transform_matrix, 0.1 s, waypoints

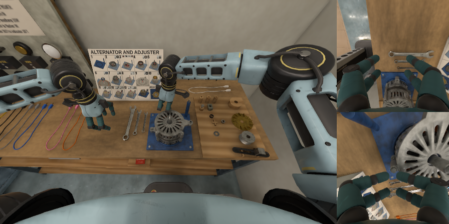R 488 13 119, 2 9 -100, -97 26 0, 11, tips 19 -13 109, 19 13 109, -19 13 109, -19 -13 109. L 379 260 164, 1 0 -100, 100 0 1, 55, tips 19 35 132, 19 -36 131, -19 -35 131, -19 35 131. Base. Head 0 54. Camera 127 2 578, 58 0 -81, 0 -100 0
right matrix: -0.261 -0.965 0.021 0.488 -0.961 0.262 0.088 0.013 -0.090 0.003 -0.996 0.119; gripper: 0.011; thumb: 0.019 -0.013 0.109; index: 0.019 0.013 0.109; middle: -0.019 0.013 0.109; ring: -0.019 -0.013 0.109
left matrix: 0.004 1.000 0.005 0.379 1.000 -0.004 -0.001 0.260 -0.001 0.005 -1.000 0.164; gripper: 0.055; thumb: 0.019 0.035 0.132; index: 0.019 -0.036 0.131; middle: -0.019 -0.035 0.131; ring: -0.019 0.035 0.131
base: 0.000 0.000 0.000
head: 0.001 0.950

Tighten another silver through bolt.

right matrix: -0.259 -0.966 0.024 0.487 -0.962 0.260 0.089 0.012 -0.092 0.000 -0.996 0.110; index: 0.019 0.014 0.109; middle: -0.019 0.014 0.109
left matrix: 0.003 1.000 0.001 0.379 1.000 -0.003 -0.005 0.259 -0.005 0.001 -1.000 0.164; thumb: 0.019 0.036 0.131; index: 0.019 -0.035 0.131; middle: -0.019 -0.034 0.131; ring: -0.019 0.034 0.131
head: 0.000 0.950
